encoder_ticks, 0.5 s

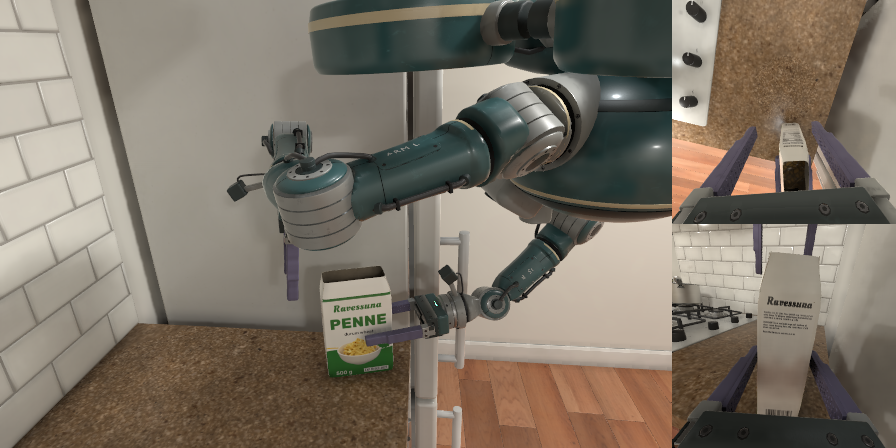R joints 19 -11 -89 45 -125 -30 -27, 254 243 81, 47 88 -8, 88 -48 0, 70. L joints 40 75 -37 110 75 -99 -88, 300 364 205, 4 9 -99, 90 -43 0, 80. Torso joints 741. Camera -292 653 555, 78 -51 -37, -57 -82 -7
2269,1919,1030,2562,626,1703,1738,70,2503,2900,1632,3302,2897,927,1051,80,741

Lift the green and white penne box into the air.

2267,1922,1036,2573,629,1713,1730,58,2503,2900,1632,3302,2898,927,1051,80,741
